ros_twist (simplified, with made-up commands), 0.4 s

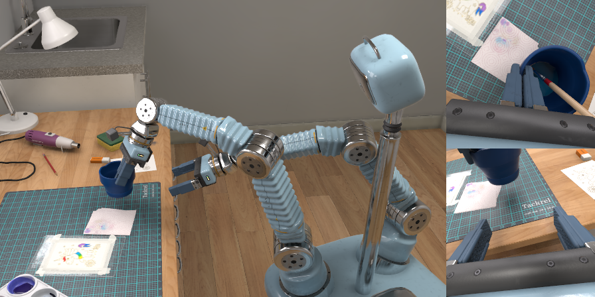R 326 463 64, 37 85 -39, 92 -40 1, 94. L 315 626 117, 0 49 -87, 100 0 0, 6. Camera -893 825 902, 80 -34 -50, -39 -92 0

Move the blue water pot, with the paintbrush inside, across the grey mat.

right_twist: {linear: {x: 0.000, y: 0.000, z: 0.000}, angular: {x: 0.00, y: 0.00, z: 0.00}}
right_gripper: {position: 0.094}
left_twist: {linear: {x: -0.035, y: 0.215, z: -0.018}, angular: {x: 0.00, y: 0.00, z: 0.00}}
left_gripper: {position: 0.000}
